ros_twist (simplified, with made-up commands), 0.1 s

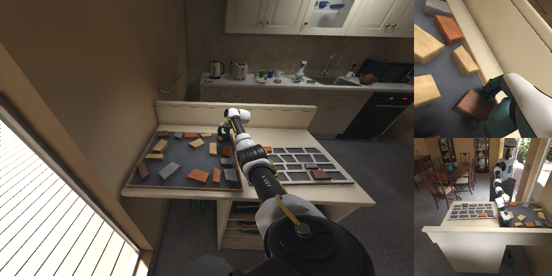R 579 -599 912, 0 0 -100, 100 -3 0, 36, tips 15 22 124, 24 73 125, 5 73 125, -10 40 62, -21 40 56. Base. Head -38 36. Camera 79 -60 1463, 62 -49 -61, -61 -79 2

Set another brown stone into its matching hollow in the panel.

twist: {linear: {x: -0.004, y: -0.008, z: 0.050}, angular: {x: 0.00, y: 0.00, z: 0.00}}
gripper: {position: 0.021}
thumb: {thumb_x: 0.000, thumb_y: 0.000, thumb_z: 0.000}
index: {index_x: 0.000, index_y: 0.000, index_z: 0.000}
middle: {middle_x: 0.000, middle_y: 0.000, middle_z: 0.000}
ring: {ring_x: 0.000, ring_y: 0.000, ring_z: -0.017}
little: {little_x: -0.004, little_y: -0.002, little_z: -0.015}
cmd_vel: {linear: {x: 0.000, y: 0.000}, angular: {z: 0.00}}
head: {pan: 0.00, tilt: 0.00}
